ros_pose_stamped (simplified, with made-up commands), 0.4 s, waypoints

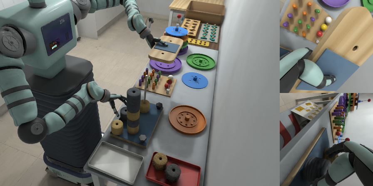R 400 -34 63, 62 -17 -76, 26 96 0, 72, tips 13 -3 105, 18 82 105, 4 81 105. L 525 259 295, 99 -16 0, 0 0 100, 15, tips 12 -26 104, 18 -53 105, 4 -53 105. Base. Camera 672 -655 787, -21 71 -67, 95 32 4
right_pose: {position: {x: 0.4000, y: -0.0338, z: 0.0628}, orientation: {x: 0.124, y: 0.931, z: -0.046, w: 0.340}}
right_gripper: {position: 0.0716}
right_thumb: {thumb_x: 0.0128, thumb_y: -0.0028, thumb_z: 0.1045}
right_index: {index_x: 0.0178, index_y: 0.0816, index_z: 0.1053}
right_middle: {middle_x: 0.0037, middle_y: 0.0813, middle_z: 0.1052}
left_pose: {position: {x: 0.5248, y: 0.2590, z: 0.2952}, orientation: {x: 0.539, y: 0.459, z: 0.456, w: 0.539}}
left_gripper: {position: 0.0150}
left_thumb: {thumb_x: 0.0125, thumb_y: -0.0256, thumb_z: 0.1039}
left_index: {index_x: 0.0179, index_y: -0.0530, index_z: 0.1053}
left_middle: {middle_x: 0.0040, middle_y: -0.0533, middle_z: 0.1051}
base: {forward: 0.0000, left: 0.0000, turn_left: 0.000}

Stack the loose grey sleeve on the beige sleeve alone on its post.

right_pose: {position: {x: 0.4151, y: -0.0385, z: 0.0498}, orientation: {x: 0.124, y: 0.931, z: -0.045, w: 0.340}}
right_gripper: {position: 0.0375}
right_thumb: {thumb_x: 0.0130, thumb_y: 0.0080, thumb_z: 0.1047}
right_index: {index_x: 0.0178, index_y: 0.0698, index_z: 0.1054}
right_middle: {middle_x: 0.0037, middle_y: 0.0699, middle_z: 0.1052}
left_pose: {position: {x: 0.5245, y: 0.2590, z: 0.2958}, orientation: {x: 0.539, y: 0.459, z: 0.457, w: 0.539}}
left_gripper: {position: 0.0001}
left_thumb: {thumb_x: 0.0130, thumb_y: -0.0397, thumb_z: 0.0999}
left_index: {index_x: 0.0174, index_y: -0.0423, index_z: 0.1020}
left_middle: {middle_x: 0.0034, middle_y: -0.0473, middle_z: 0.1031}
